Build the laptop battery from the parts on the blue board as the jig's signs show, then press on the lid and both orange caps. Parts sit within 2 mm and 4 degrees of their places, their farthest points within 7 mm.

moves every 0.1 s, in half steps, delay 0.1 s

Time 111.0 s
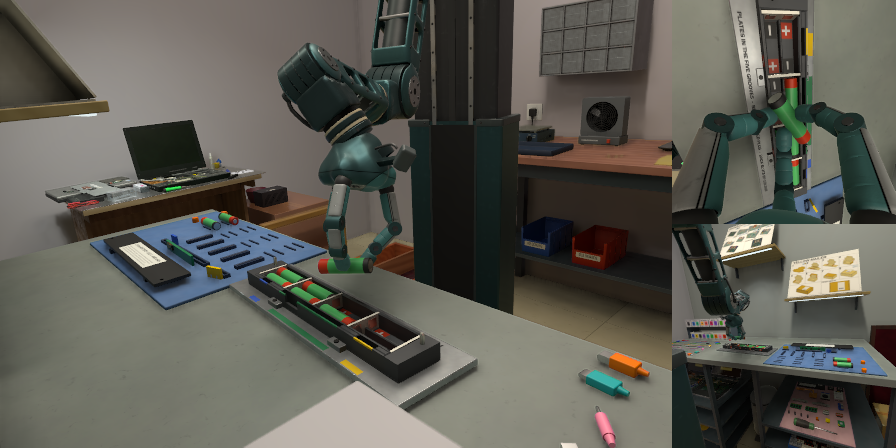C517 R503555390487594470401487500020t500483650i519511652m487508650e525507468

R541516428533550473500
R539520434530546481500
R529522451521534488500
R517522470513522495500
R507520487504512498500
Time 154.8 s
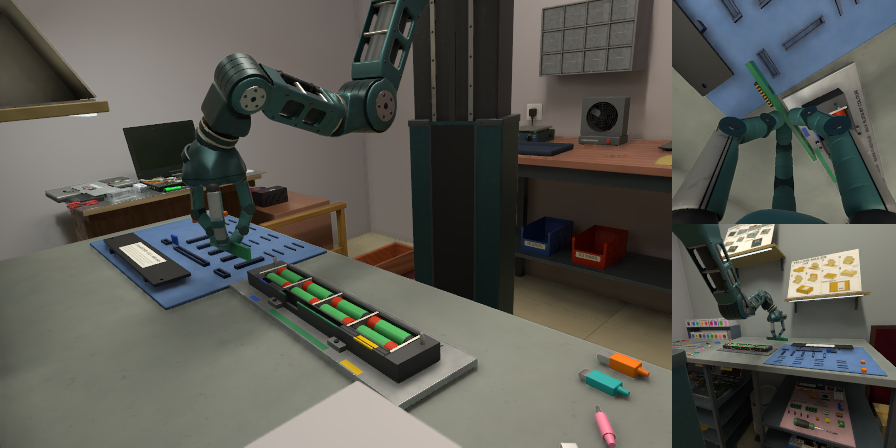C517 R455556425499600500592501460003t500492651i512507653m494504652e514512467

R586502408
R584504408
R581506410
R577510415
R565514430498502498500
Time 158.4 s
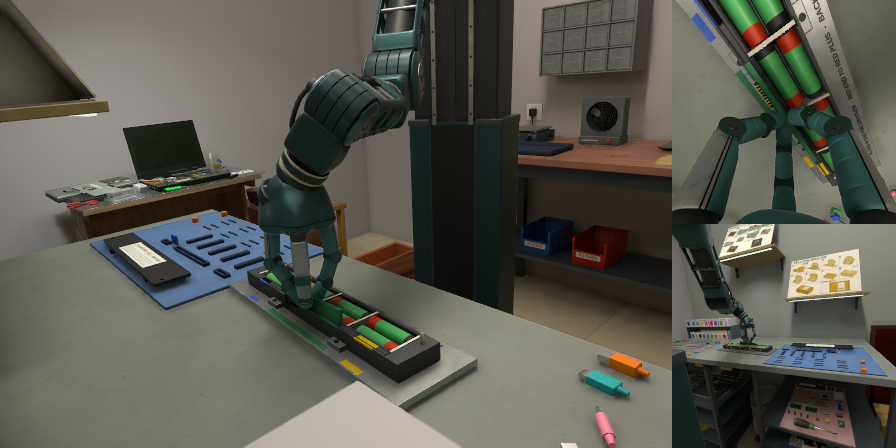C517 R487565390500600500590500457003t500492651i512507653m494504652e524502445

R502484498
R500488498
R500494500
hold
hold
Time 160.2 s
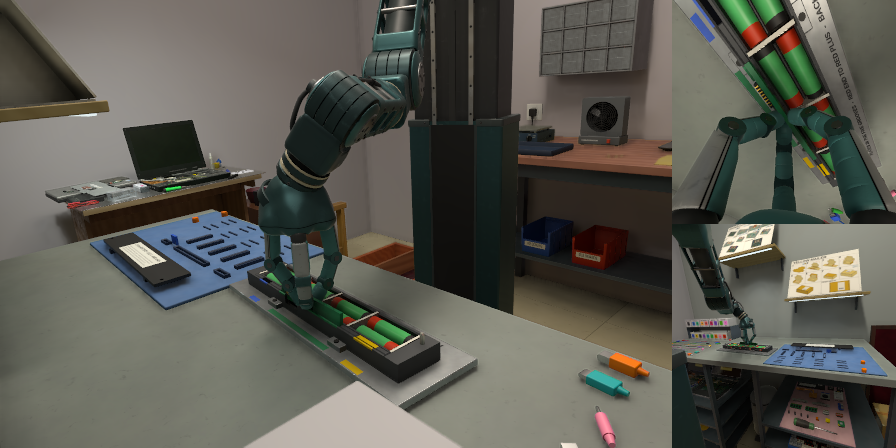C517 R487565390500600500590500457003t500491651i512507653m493504651e524502445

Rt500492502i502501500m492504502
Rt500496501i502501500
Rm498501500
Rt500501500
hold
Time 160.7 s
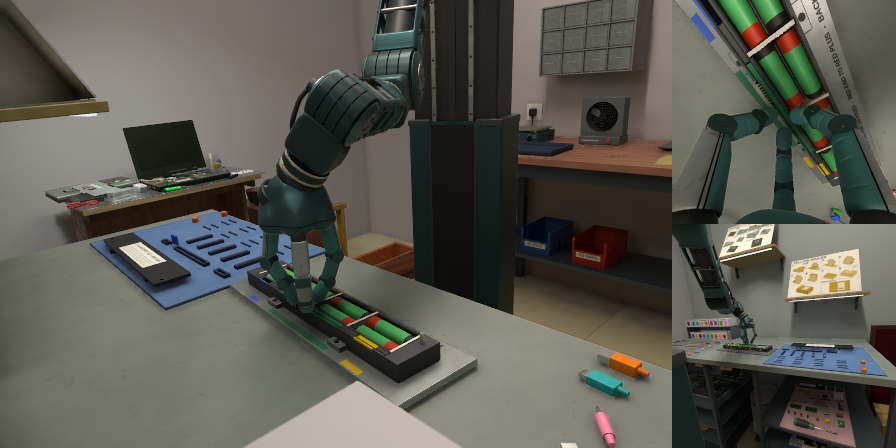C517 R487565390500600500590500457017t500483652i515508652m485508652e524502445

hold
R500492502t500495500i504502500m496502500
R498484504
R491480513
R479478528
R459480552502498500500
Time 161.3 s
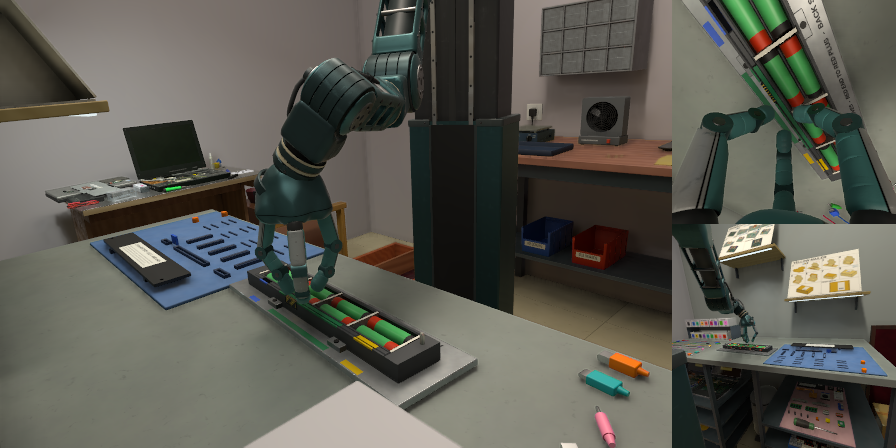C517 R484561393500600500590500457025t500479652i518511652m482510652e523504448

R441484570
R429492585500498500500
R427496591500496500500
R424498593
R425500591500498500500
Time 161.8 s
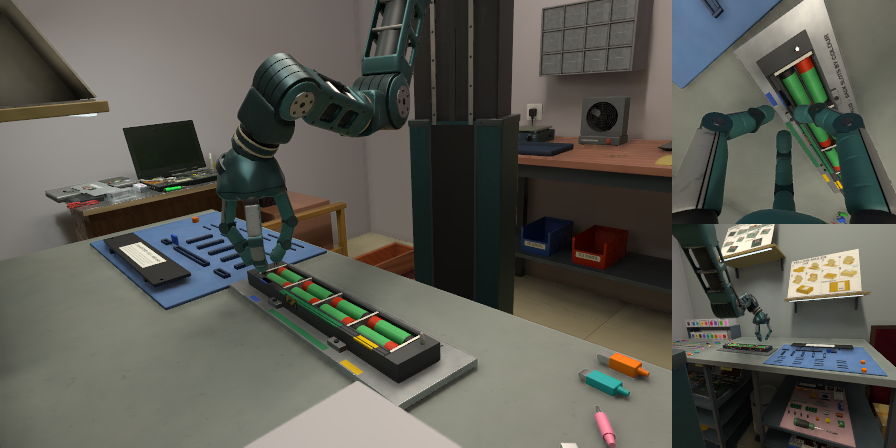C517 R466559416500600500591500459026t500479652i518511652m482511652e518512463

R425500591500496500500
R427500591
R424500593502496502500
R425500591
R427500591500498502500
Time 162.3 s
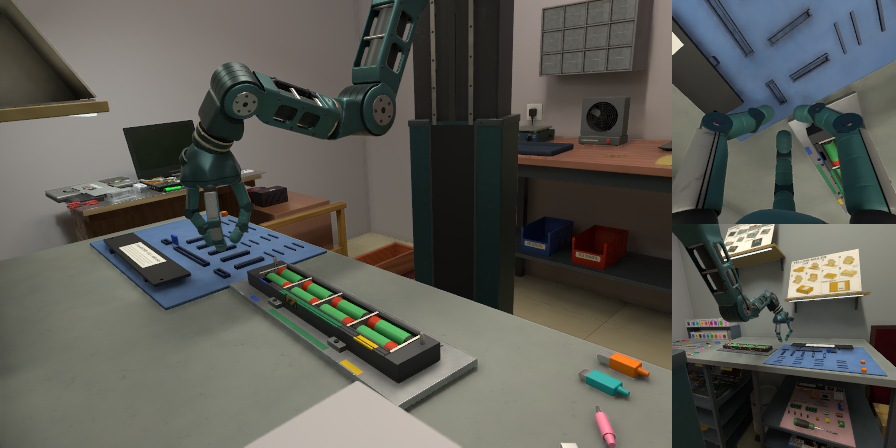C517 R447559439500600500592500462026t500479652i518511652m482511652e514514473

R427500591500498500500
R425500591500496500500
R425500591
R424506593502498502500
R425510591502496502500
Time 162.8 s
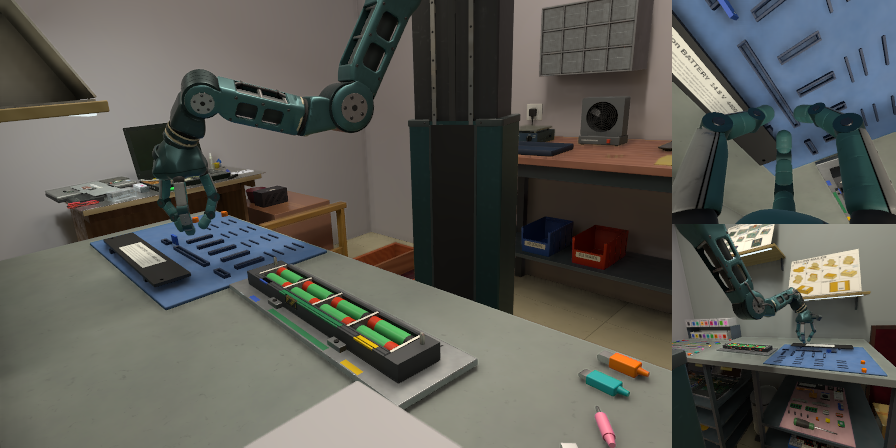C517 R427559465501600500593499464026t500479652i518511652m482511652e505513482

R431518586
R438524578500498502500
R454526558
R470522535
R486512515
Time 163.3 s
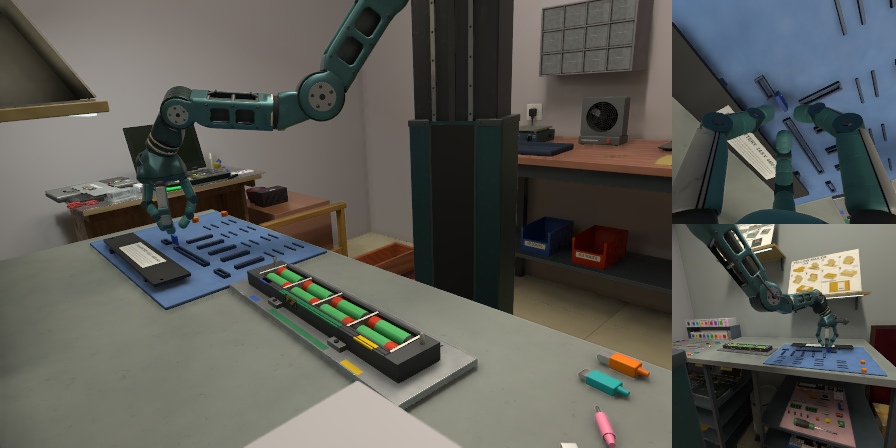C517 R410565486500600500594500466026t500479652i518511652m482511652e492506490

hold
hold
R502500500
Rt500497500i503502500m497502500
R500496500t500491500i507504500m492504500
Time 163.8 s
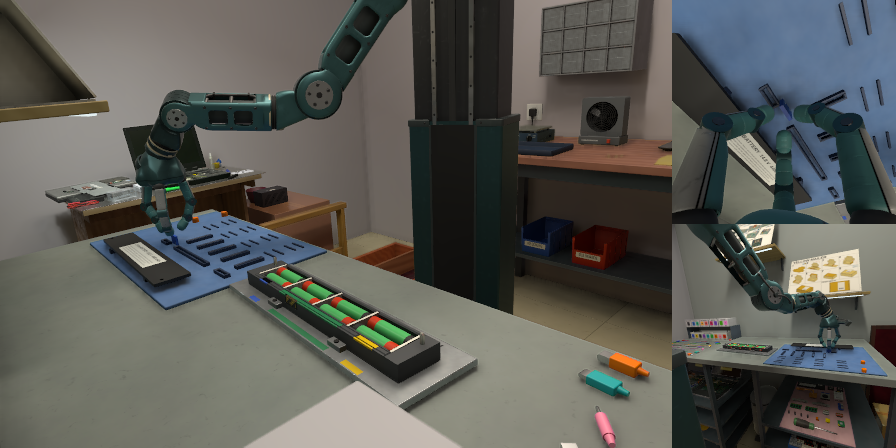C517 R409566487500600500594500466027t500478652i519511652m481511652e492506490

R500492500t500486500i512507500m488507500
R500484498m489506500
R500478498t500493500i507504500
R500476500
R500474500
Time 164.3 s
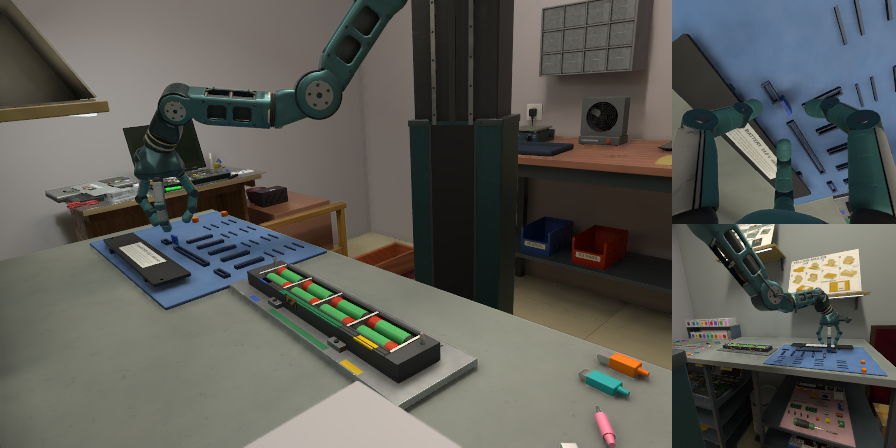C517 R409561487500600500594500466055t500464653i531518652m469518652e492506490

R500474500
R500478500
R500484500
R500488500
hold
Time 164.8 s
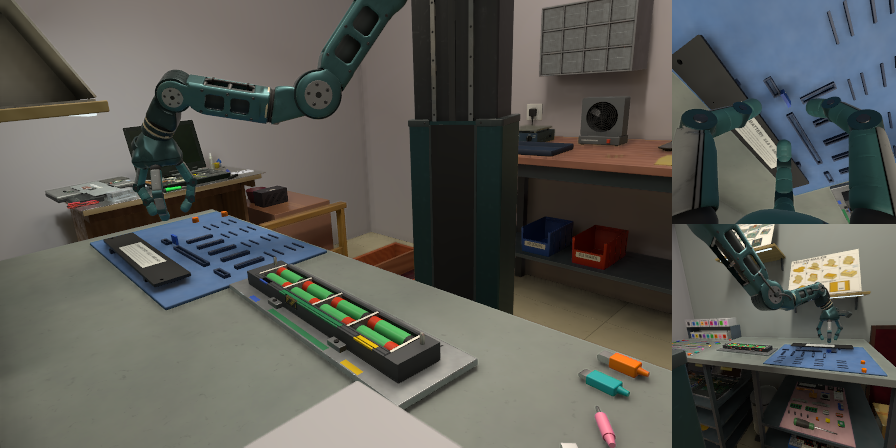C517 R409556487500600500594500466056t500464653i531518652m468518652e491506490

hold
hold
R500508500t500506500i495497500m504497500
R500516500t500511500i490494500m509495500
R500528500500498500500t500512500i490494500m510494500
R500536500t500505500i491495500m510494500
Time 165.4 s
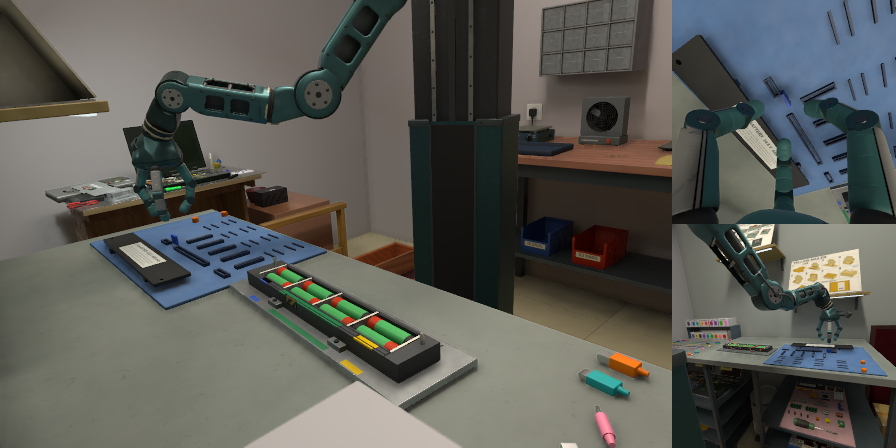C517 R409558487500600500594500466047t500469653i527516652m472516652e491506490

R502536500t500505500i496497500m504498500
R500530500t500501500i499500500
R500518500t500507498i493496497m507496497
R500506500t500502500i499499500m502499500
Rt500505498i494496497m506497497
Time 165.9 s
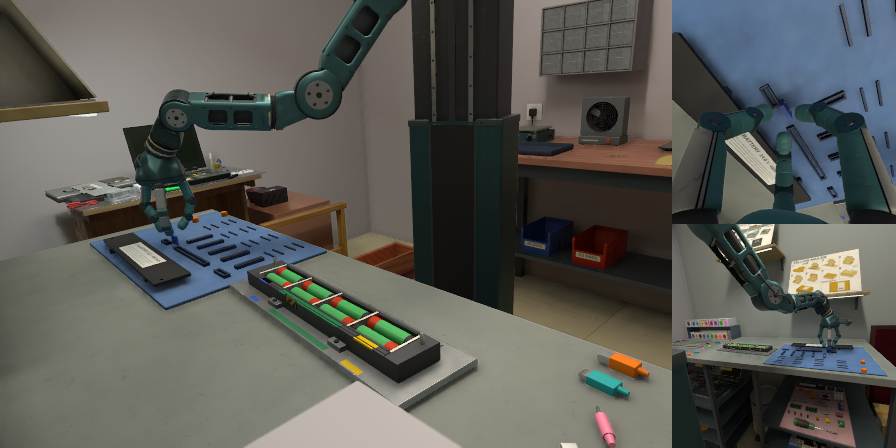C517 R409566487500600500594500467028t500478652i519511652m481511652e491506490

Rt500499501i502501501m498501501
Rt500496501i505503501m496503501
R500496500t500489501i511506502m490506502
R500492500t500485500i514508501m487508501
R500484500t500488500
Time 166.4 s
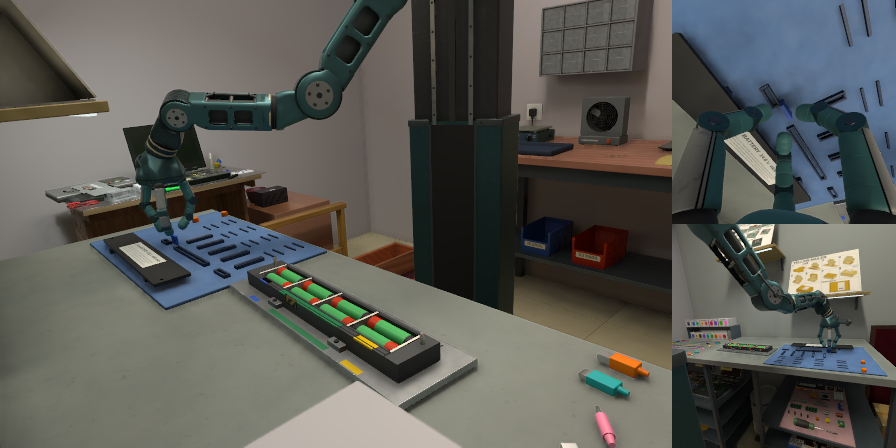C517 R409565487500600500594500467036t500473653i522513652m478513652e492506490

R500478500m493504500
R500476500
R500474500
R500474500
R500476500
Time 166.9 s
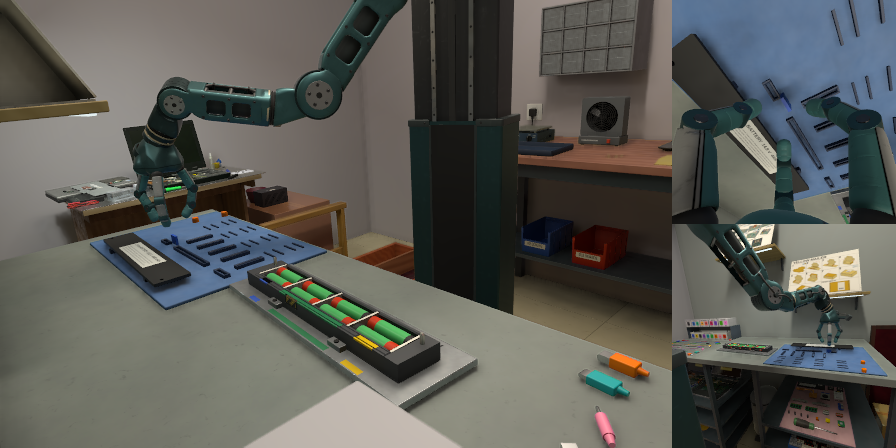C517 R409558487499600500594501467055t500464653i531518653m469518652e492506490

R500484500
R500490500
hold
R500498500
hold
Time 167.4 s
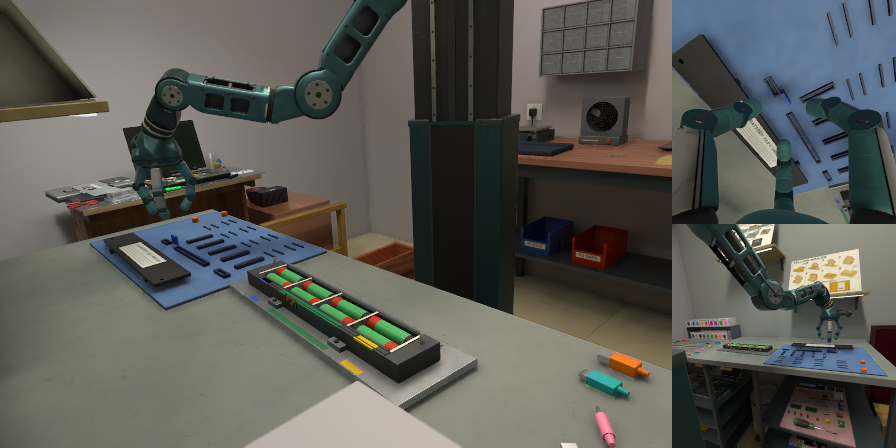C517 R409556487500600500594500467055t500464653i531518653m469518652e491506490

hold
R500508500t500503500i497498500m502499500
R500516500t500509500i493496500m507496500
R500528500t500512500i489494500m510494500
R500536500t500512500i490494500m510494500
R500536500t500504499i495497499m504497499
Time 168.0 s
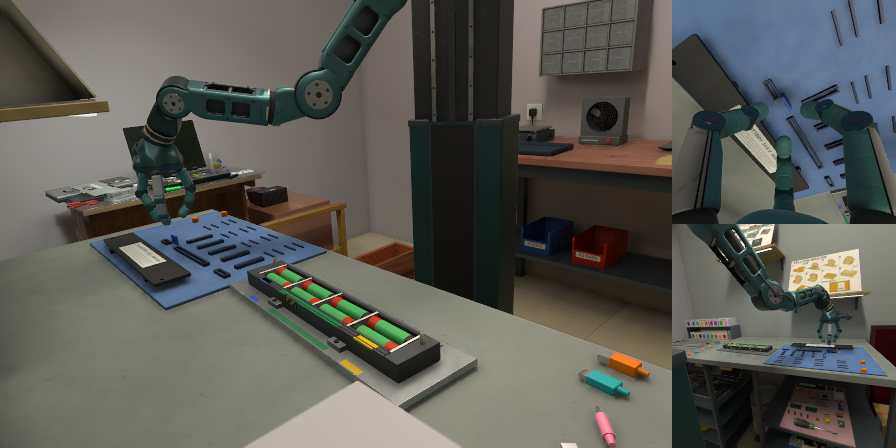C517 R409561487500600500594500467034t500475653i522513653m477513653e491506490

R500532500t500511496i486492494m514492494
R500518500t500501500i498499500m503498500
Rt500507498i492495497m508495497
Rt500497502i504503503m496502503
hold
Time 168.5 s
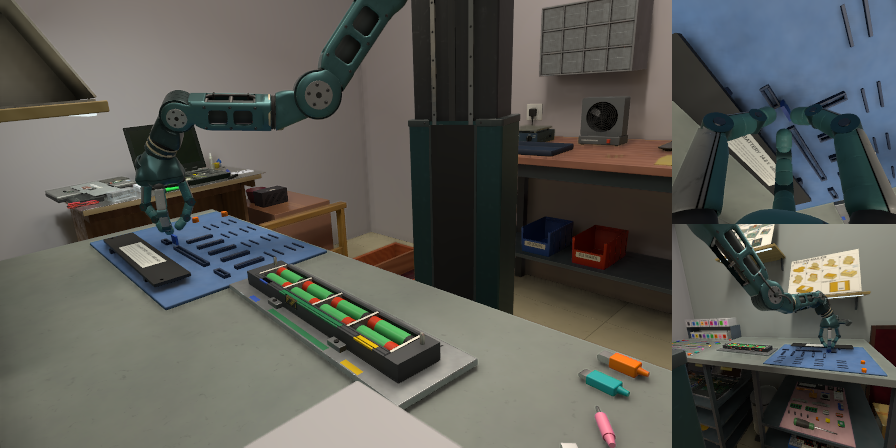C517 R409566487500600500594500467016t500482651i514508650m486508650e491506490

R502502498t500499501i502501502m498501502
R500512498t500504501i497498501m503498501
R500520500
R500518500t500504500i496497500m504498500
R500514500500502500500t500506500i495497500m505497500
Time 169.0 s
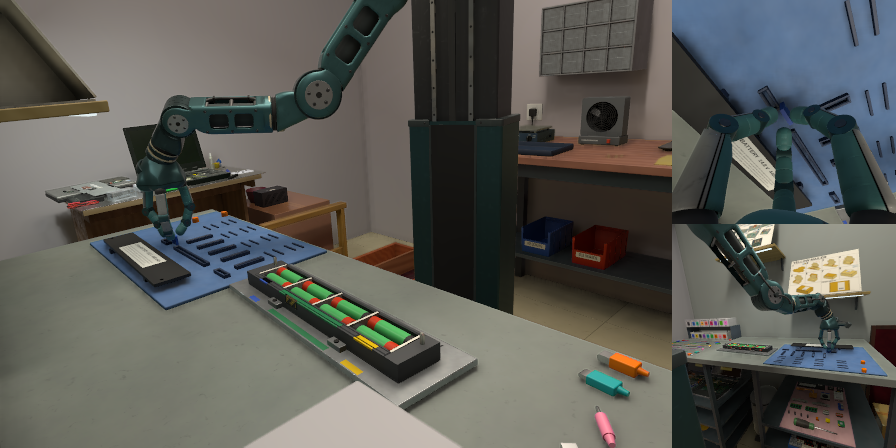C517 R409569487500600500594500467016t500484653i514508653m486508653e491506490

R500508500i495497500
R500504500500500500500t500505500i495497500m505497500
R500502500t500501499i497498498m502499499
Rt500504497i493496495m505497496
Rt500506496i490494493m508495494
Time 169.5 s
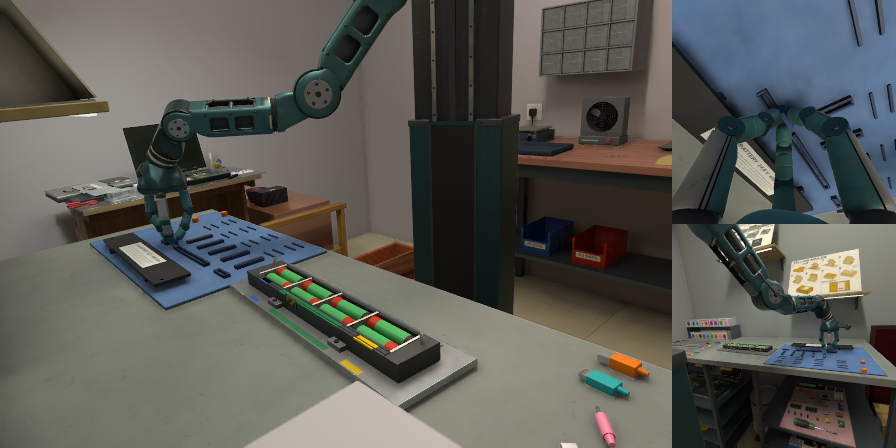C517 R409570487500600500594500467008t500488653i511506653m489506653e491506490

Rm508496495
R500496500t500505498i491494495m506497497
R500484500
R502470498m505498498
R511458489
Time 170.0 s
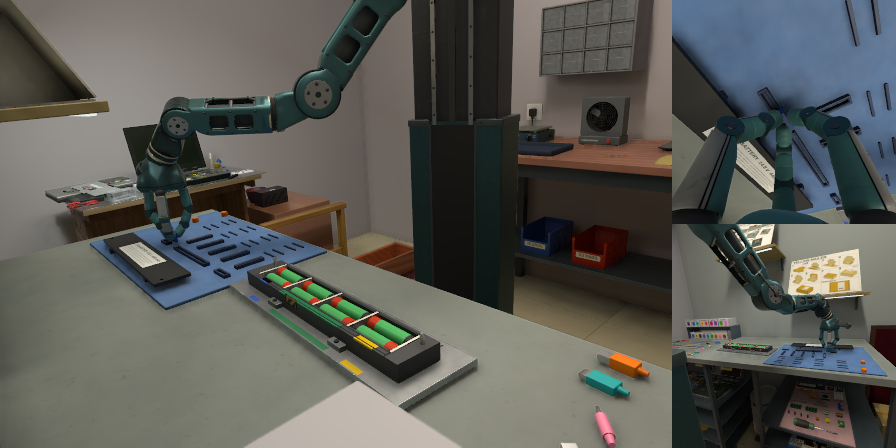C517 R409568487500600500594500467004t500490651i511506653m491505651e491506490

R523454474
R541458450500502500500
R557464429
R570478419500502498500
R575490413500504498500
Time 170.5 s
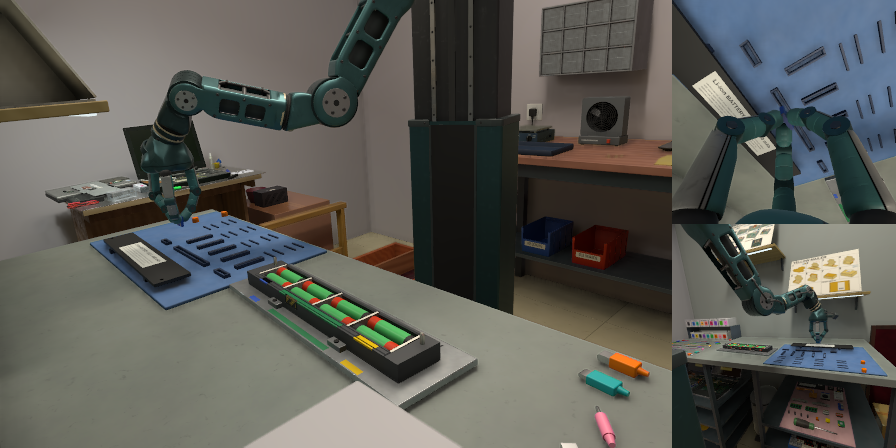C517 R420557474499600500594501466004t500490651i511506653m491505651e498510486

R575498411
R573500413500502498500i490494495m505499498
R573500413500502498500m505499498
R575502411500504498500m505499498
R575502411i490493494m505499498
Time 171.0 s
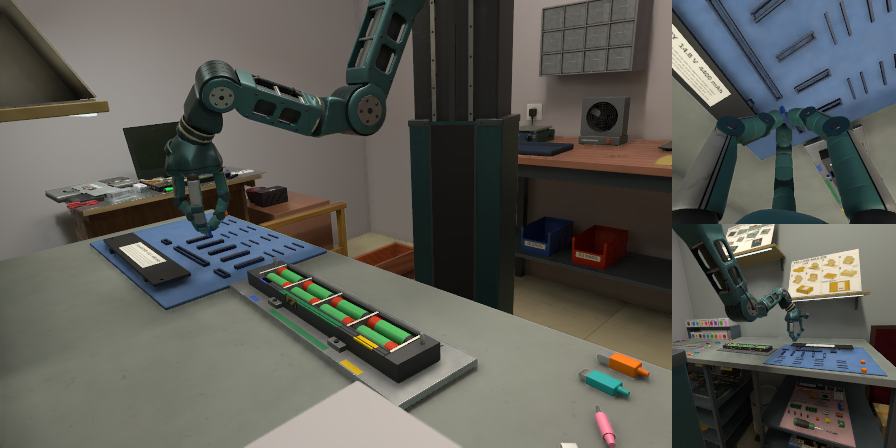C517 R440556449500600500593501463005t500490651i511506653m491505651e510514478

R575500413498502500500i490493494m505499498
R573502413498502500500t501504498i490493494m505499498
R573506413500504498500t501504498i490493494m505499498
R571510417t501504498i490493494m505499498
R564512424t501504498i490493494m505499498
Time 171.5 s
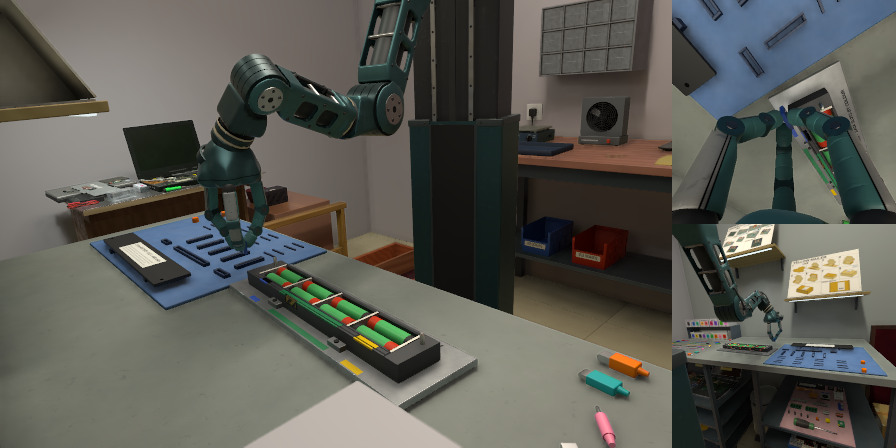C517 R463558423500600501592501460005t500490651i511506653m491505651e518514467

R546514444498502500500t501504498i490493494m505500498
R530516465t501504498i490493494m505500498
R514514483t501504498i490493494m505500498
R502512496t501504498i490493494m505500498
Rt501504498i490493494m505500498
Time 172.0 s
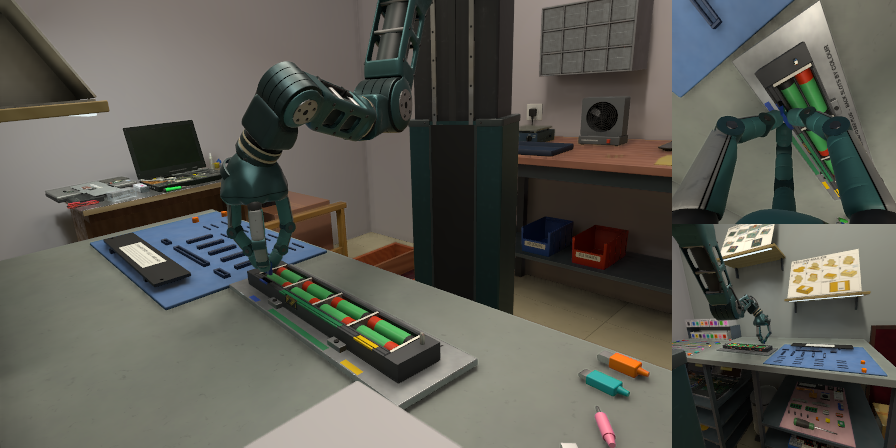C517 R470562414500600500591500459005t500490651i511506653m491505651e521512462

Rt501504498i490493494m505500498
Rt501504498i490493493m505500498
Rt501504498i490493493m505500498
R500502500t501504498i490493493m505500498
R500508500t501503498i490493494m505501498
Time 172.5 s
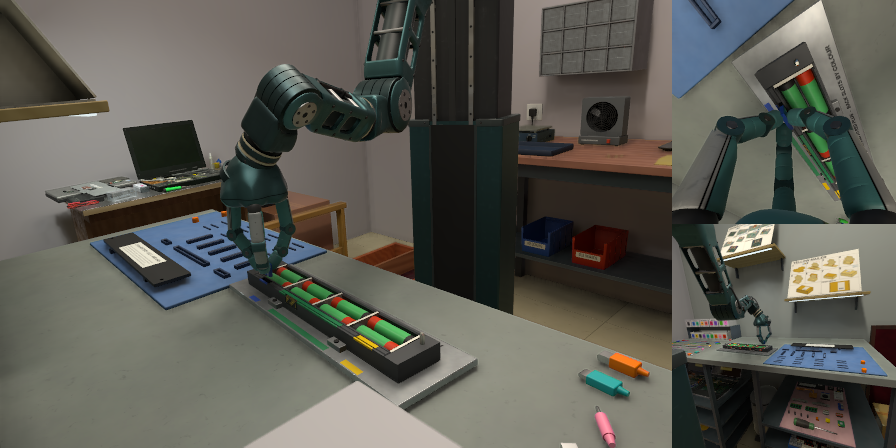C517 R470562414500600500591500459004t500490651i511506652m491505651e521512463

R498512500500498500500t501503498i490493494m505501498
R498514500t501503498i490493494m505501498
R500512500t501504499i490493494m505501499
R500508500t501504499i490493494m505501499
R500506500t501504499i490493494m505501499
